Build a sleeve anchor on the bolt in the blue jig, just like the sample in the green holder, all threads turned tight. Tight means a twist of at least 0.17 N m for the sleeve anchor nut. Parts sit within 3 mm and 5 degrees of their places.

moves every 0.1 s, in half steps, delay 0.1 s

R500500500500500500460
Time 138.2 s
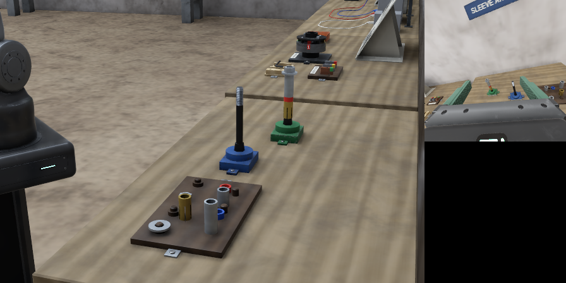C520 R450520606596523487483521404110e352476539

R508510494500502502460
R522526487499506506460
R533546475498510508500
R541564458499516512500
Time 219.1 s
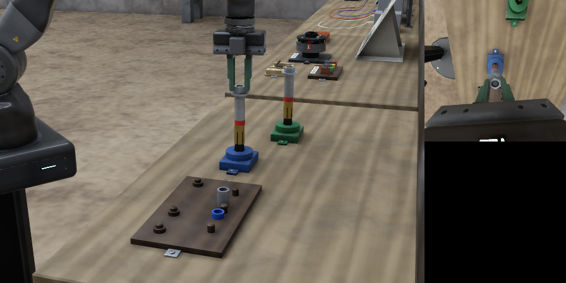C520 R512587580500600499592500461023e433481589

R496500499502606500500
R498500501500600500500
R498500501500588500500
R498500501502552500500
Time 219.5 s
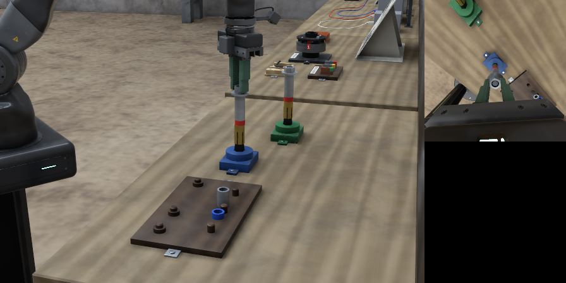C520 R512587580500600499547499412023e433481589

R498500500502518500500
hold
hold
R498500501500498500511
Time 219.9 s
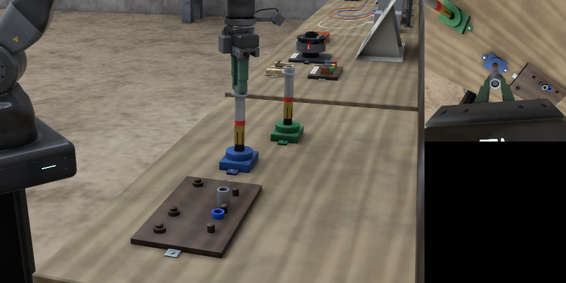C520 R512587580500600500533500406023e433481589

hold
hold
R496500499502500500500
hold
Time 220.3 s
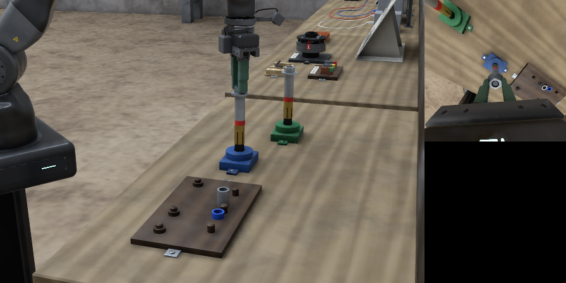C520 R512587580500600499534499406034e433481589

R498498500
R498498500500494500500
R498498500500462500500
R498498500500426498500
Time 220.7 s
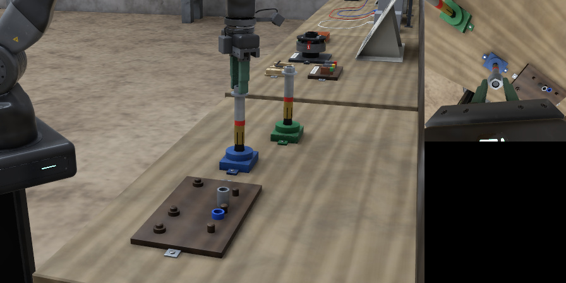C520 R512587580499600500539500408034e434481589

R498498500500404498500
R498498500500396500500
R498498500500394500500
R498500500500394500500
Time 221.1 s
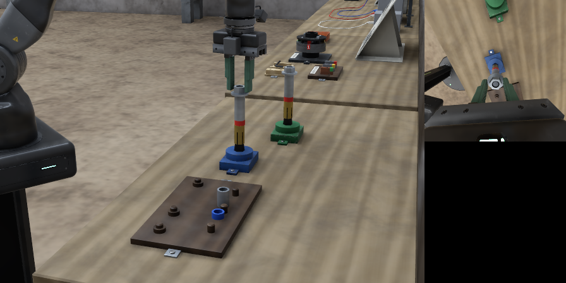C520 R512587580500600500591500458034e433481589

R498498500500392500500
R498498500500392500500
R498498500500394500500
R498500500500394500500
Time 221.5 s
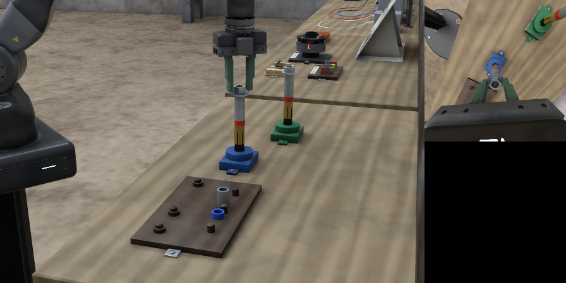C520 R512587580500600500588500547034e433481588

R498500500500392500500
R498498500500392500500
R496498499500394500500
R496498499500394500500
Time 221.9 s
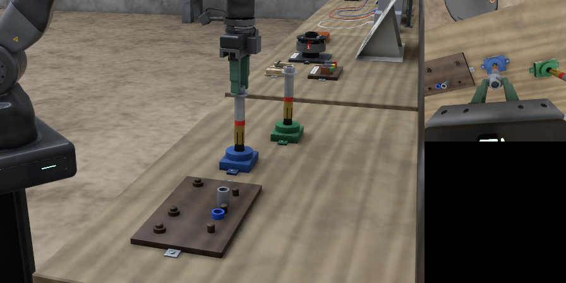C520 R512587580500600500535500594034e433481588

R498498501500392500500
R498498501500392500500
R498500500500394500500
R498500500500394500500
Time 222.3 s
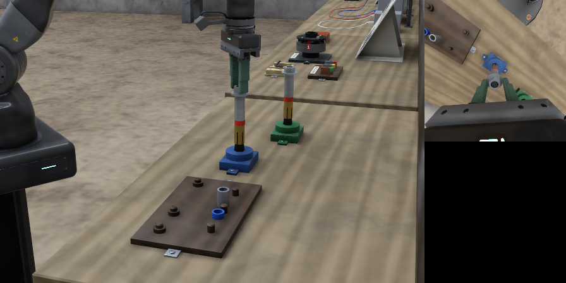C520 R512587580500600500446500584034e433481588

R498498500500392500500
R498498500500392500500
R498498500500394500500
R498498500500394500500
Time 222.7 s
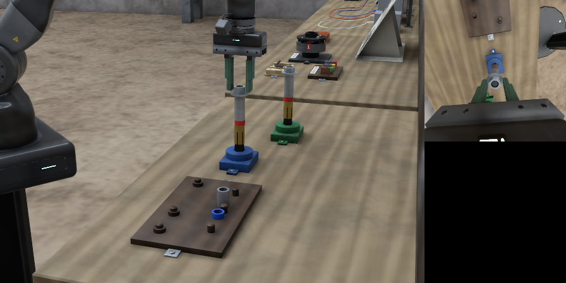C520 R512587580500600500404500527034e434481588

R498498500500392498500
R496498499500394498500
R496498499500400500500
R498500500500412500500
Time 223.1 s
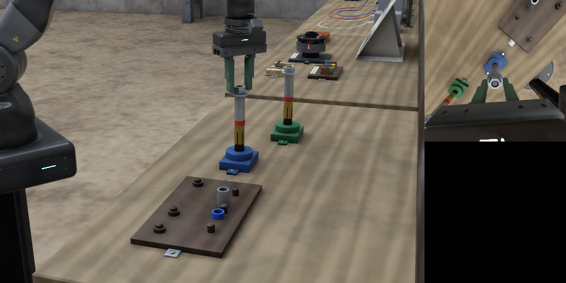C520 R512587580500600500419500441034e433481588

R498500500500448500500
hold
R498498500500498500500
R498498500500500500466
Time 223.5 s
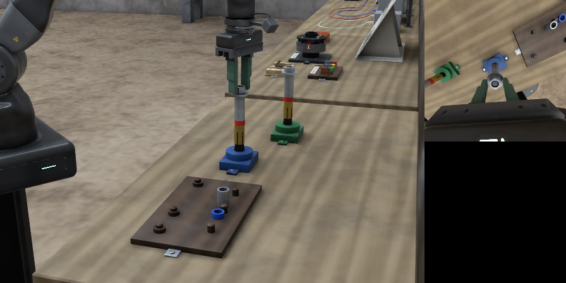C520 R512587580500600500435500424034e433481588

hold
hold
hold
hold
hold
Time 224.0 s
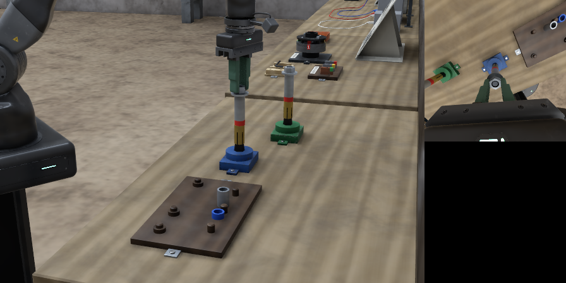C520 R512587580499600500435500424023e434481588

R498498500500506500500
R498498500500538500500
R498498500500572498500
R498498500500590498500
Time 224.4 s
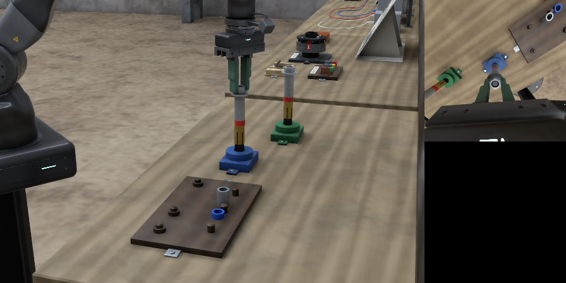C520 R512587580500600500421500439023e434481588

R498498500500600500500
R498500500500604500500
R498500500500602500500
R498500500500602500500
